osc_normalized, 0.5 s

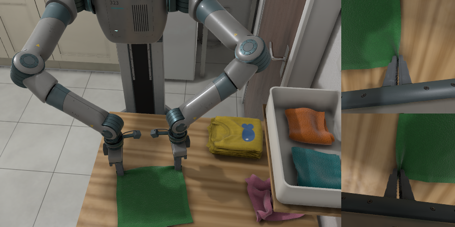R 626 -27 15, 5 1 -100, 99 11 5, 6. L 598 199 15, 5 0 -100, -98 -17 -5, 4. Base. Camera 1389 198 1184, -68 -2 -74, -2 100 -1

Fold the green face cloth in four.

[-0.001, 0.000, 0.024, 0.002, -0.025, 0.002, 0.89, 0.005, 0.000, 0.019, 0.006, -0.019, -0.009, 0.98, 0.000, 0.000, 0.000]
